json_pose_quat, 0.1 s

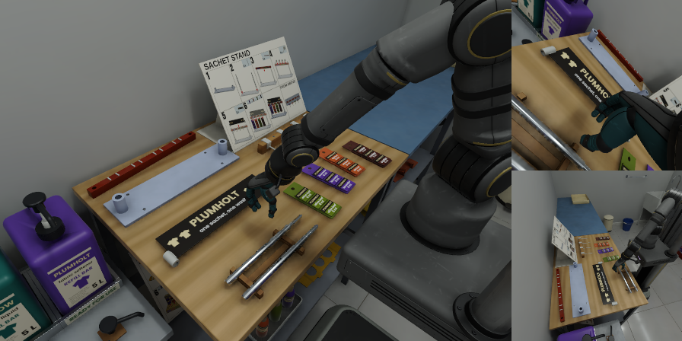R 376 178 94, -22 0 -98, 98 0 -22, 34, tips 13 16 104, 18 62 105, 4 62 105. Base. Camera 58 588 628, 50 -59 -63, -74 -67 4
{"arm": {"position": [0.376, 0.178, 0.094], "rotation": [0.077, -0.703, -0.703, 0.077], "gripper": 0.034, "thumb": [0.013, 0.016, 0.104], "index": [0.018, 0.062, 0.105], "middle": [0.004, 0.062, 0.105]}, "base": [0.000, 0.000, 0.000]}

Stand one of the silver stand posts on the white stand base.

{"arm": {"position": [0.344, 0.214, 0.076], "rotation": [0.085, -0.702, -0.702, 0.086], "index": [0.018, 0.063, 0.105], "middle": [0.003, 0.063, 0.105]}}
